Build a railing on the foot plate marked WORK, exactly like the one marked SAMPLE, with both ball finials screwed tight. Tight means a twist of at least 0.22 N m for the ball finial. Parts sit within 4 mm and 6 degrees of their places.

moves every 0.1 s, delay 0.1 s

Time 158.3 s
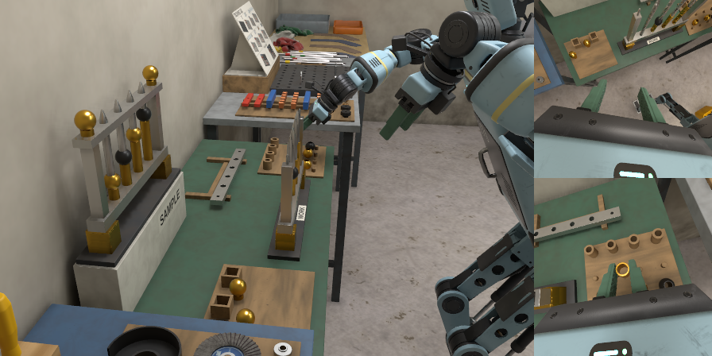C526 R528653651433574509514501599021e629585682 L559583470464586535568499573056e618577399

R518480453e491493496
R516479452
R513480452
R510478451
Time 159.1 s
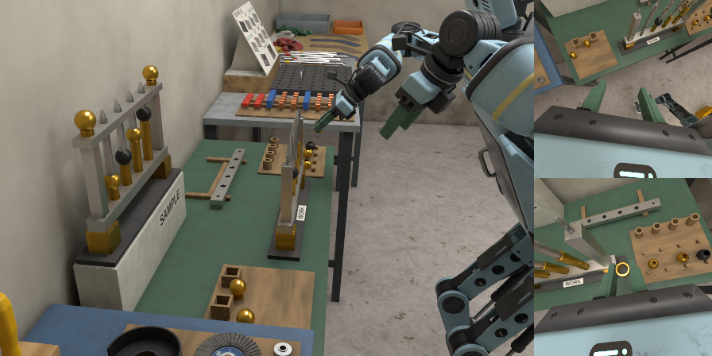C526 R539634609434574509514501599021e609577670 L559583470464586535568499573056e618577399

R495477451e465483466
R493478452e467484463
R489475452e471483461
R487478453e473486459
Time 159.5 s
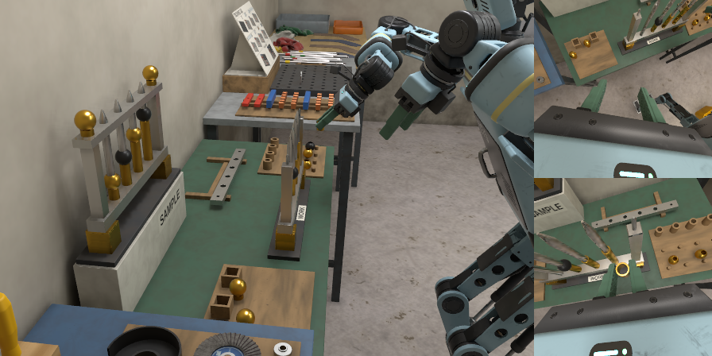C526 R537624588433574509514501599021e594570653 L559583470464586535568500573056e618577400

R484477453e476487457
R481478454e479488456
R479478455e483488457
R478477456e486489456
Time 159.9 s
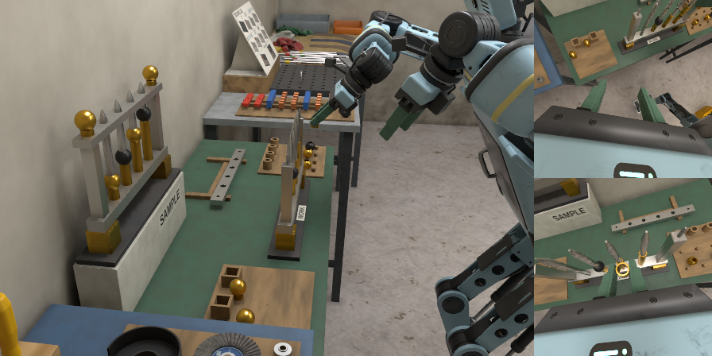C526 R529614567434574509514501599021e585564634 L559582470464586535568500573056e618577399

R478479456e488492454
R478477455e491493454
R479478456e494494454
R481486461e496498458
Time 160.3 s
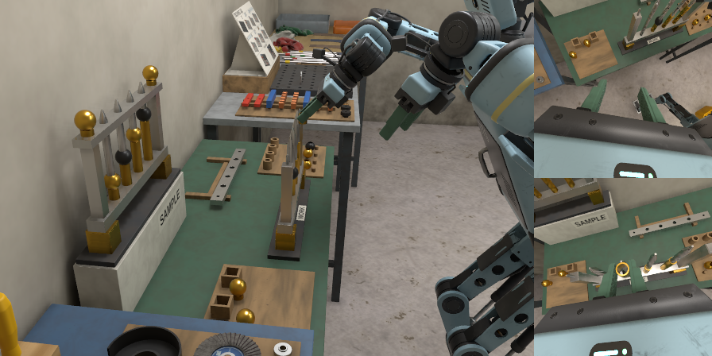C526 R519605547434574509514501599021e581561613 L559583470464587535568499573056e618577399

R484495469e497503465
R489506481e498506479
R495514492e498508493
R498510498e499505500
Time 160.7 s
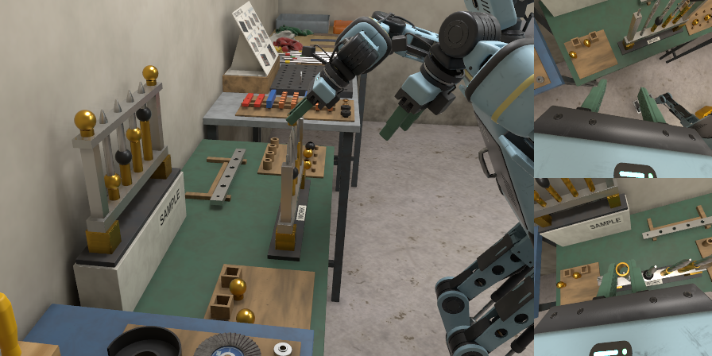C526 R513605536434574509514501599021e579563602 L559583470464586535568499573056e618577399

R500504500
hold
R500500500
hold
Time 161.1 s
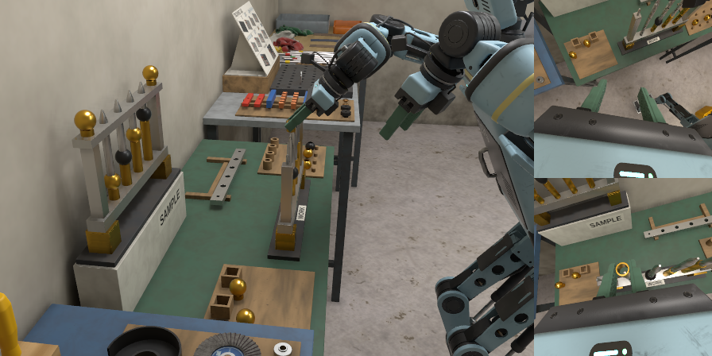C526 R513606536433574509514501599021e579563602 L559583470464586535568499573056e618577399

R499505500500500501500
R499511500500500502500
R499515500
R500517500
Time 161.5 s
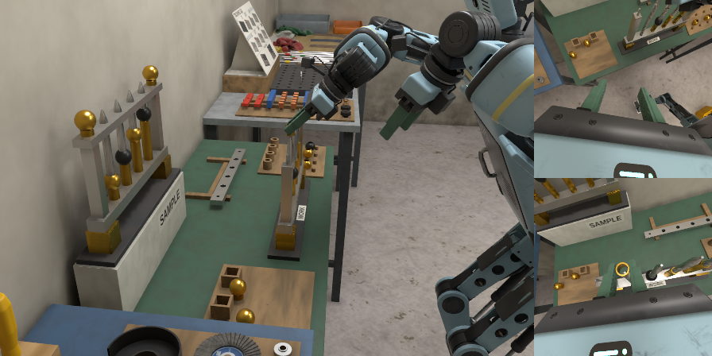C526 R513610536432573509514501599021e579566603 L559583470464586535568499573056e618577399

R500520500
R500522500
R500528500e498510499
R500535500
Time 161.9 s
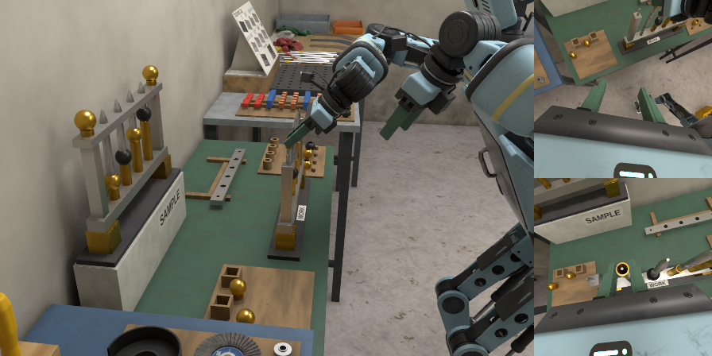C526 R513623536432573509514501599021e578570603 L559583470464586535568499573056e618577399

R500538499
R501539500
R501538500500500501500
R501538500e498520495
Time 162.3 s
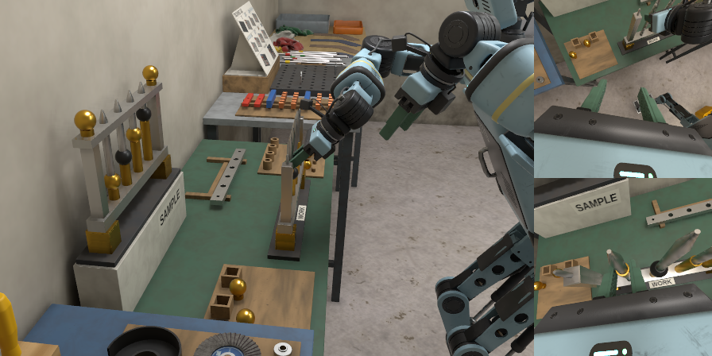C526 R513638535432573509514501599021e576580602 L559583470464586535568499573056e618577399

R500538500e499519495
R500537500e500519497
R500530500
R501522500
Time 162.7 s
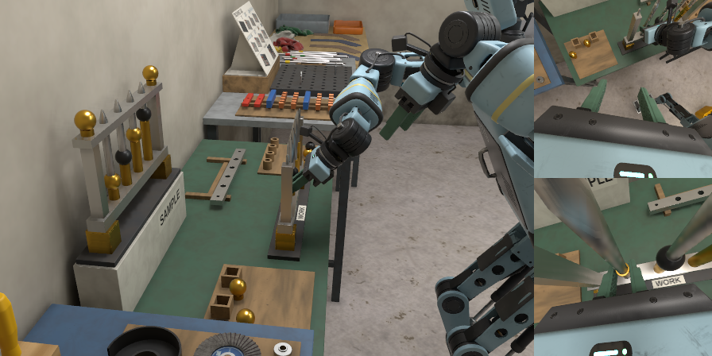C526 R514653535432573509514501599021e576588600 L559583470464586535568499573056e618577399

R500516501
R500512500
R500506500
hold
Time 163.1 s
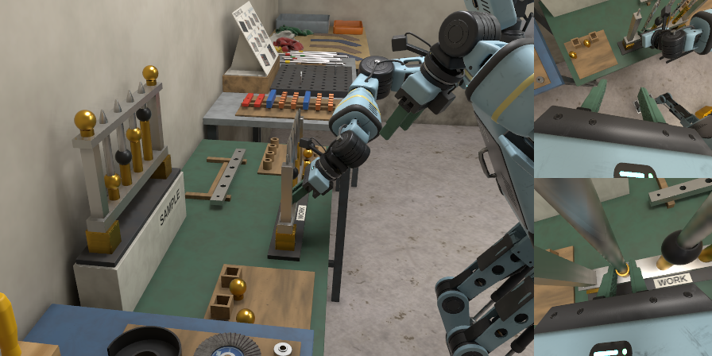C526 R514658535432572509514501599021e576592599 L559583470464586535568499573056e618577399

hold
hold
hold
R500501500500500500514
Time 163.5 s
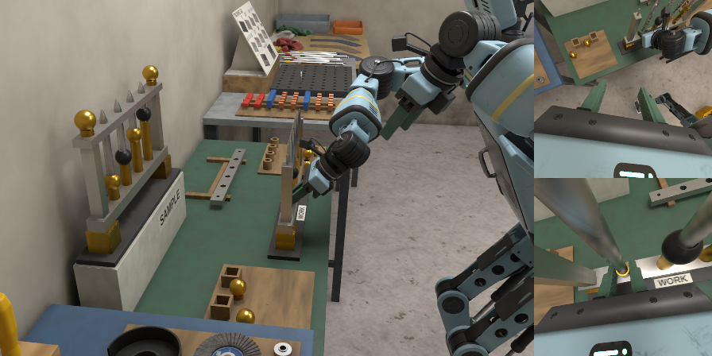C526 R514658535432572509514501599021e576592599 L559583470464586535568499573056e618577399

hold
hold
hold
R501499500
R505495500
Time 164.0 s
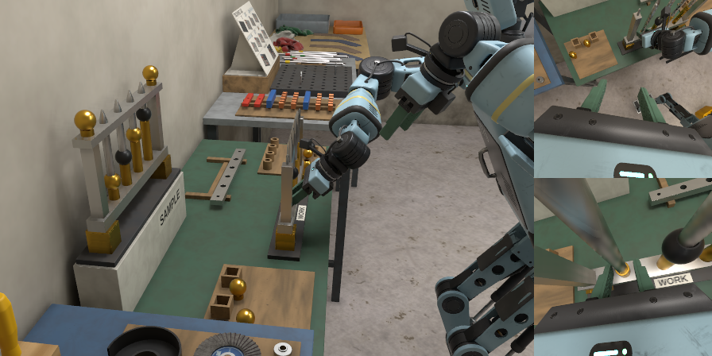C526 R514659535432572509514501599035e576592599 L559583470464586535568499573056e618577399

R510488499
R516479498e499484504
R519472498501500500504e500478506
R518472503
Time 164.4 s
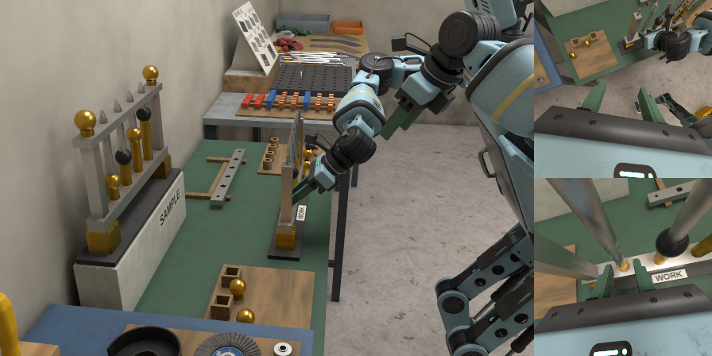C526 R519652535431572509514501599037e576585601 L559583470464586535568499573056e618577399

R516478510
R520490522500500499500
R529501533500500499503e502494534
R534507539e504495537
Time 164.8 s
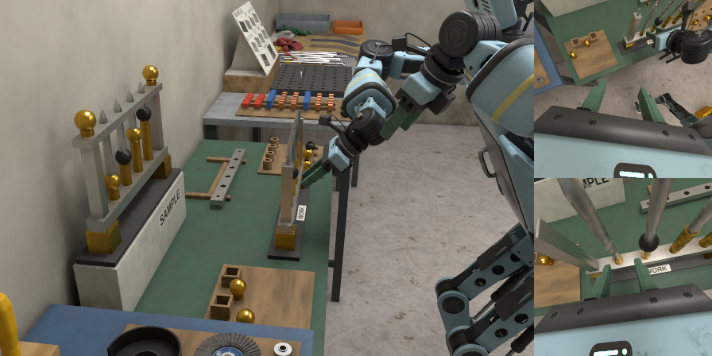C526 R528644542432573509514501599042e577581612 L559583470464586535569499573056e618577399

R536508540500500500503e506497537
R535508541e508498537
R534509542500500500503e510500537
R529509545e514501541
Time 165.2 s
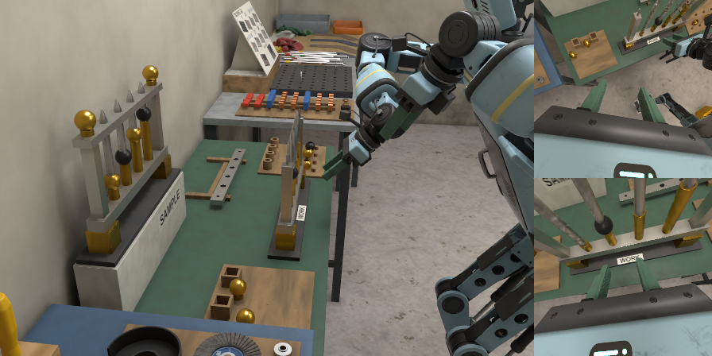C526 R544648559432573508513501599048e580580629 L559583470464586535568499573056e618577400

R523510548e517500542
R517511551
R511510552501500499503
R504508553e532499547
